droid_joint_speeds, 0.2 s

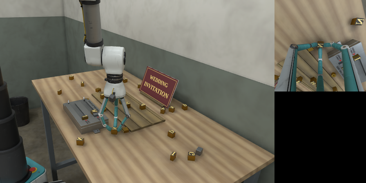R joints 1 110 -77 116 66 -14 -62, 139 -629 23, 0 0 -100, -2 100 0, 18, tips 0 -18 199, 14 11 199, -9 5 197. Torso joints 535. Base. Camera -489 -1112 529, 78 48 -40, 53 -85 3

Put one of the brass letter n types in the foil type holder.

[-0.38, 0.37, 0.42, 0.13, 0.90, 0.08, -0.82, 0.99, 0.000, 0.000, 0.000, 0.002, -0.008, 0.002, 0.007, -0.006, 0.001, 0.000, 0.000, 0.000, 0.00]
